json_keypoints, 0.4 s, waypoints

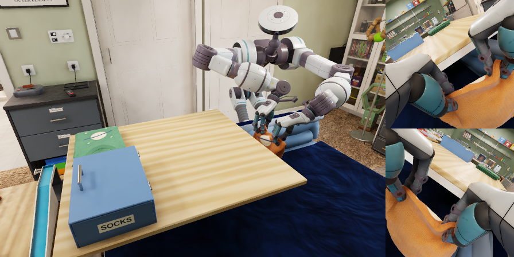R 685 -327 807, 14 -19 -97, 33 -92 22, 3, tips 20 39 155, 33 59 154, 6 65 156. L 814 -308 815, -9 -23 -97, 4 97 -24, 2, tips 23 -43 154, 30 -67 155, 5 -64 155. Base. Camera 1681 -932 1407, -86 20 -46, 24 97 -2
{"right": {"points": [668.0, -305.0, 923.3, 681.2, -316.7, 804.0, 688.8, -337.8, 809.2], "thumb": [20.0, 38.5, 155.0], "index": [32.8, 59.4, 153.9], "middle": [6.1, 64.6, 155.6]}, "left": {"points": [824.1, -280.6, 931.2, 814.3, -297.8, 812.4, 813.4, -318.8, 817.5], "thumb": [23.1, -43.5, 154.4], "index": [30.4, -66.7, 155.2], "middle": [4.7, -64.3, 155.3]}, "base": [0.0, 0.0, 0.000]}

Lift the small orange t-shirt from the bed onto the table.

{"right": {"points": [669.1, -305.1, 964.0, 680.5, -314.4, 844.5, 687.5, -332.8, 848.3], "thumb": [24.4, 76.8, 140.9], "index": [28.2, 43.7, 146.2], "middle": [6.8, 53.1, 149.6]}, "left": {"points": [823.8, -279.2, 968.1, 815.0, -292.8, 848.7, 814.2, -312.6, 852.8], "thumb": [24.9, -76.7, 141.3], "index": [28.8, -46.3, 146.3], "middle": [6.4, -52.9, 149.6]}, "base": [-0.1, 0.1, 0.000]}
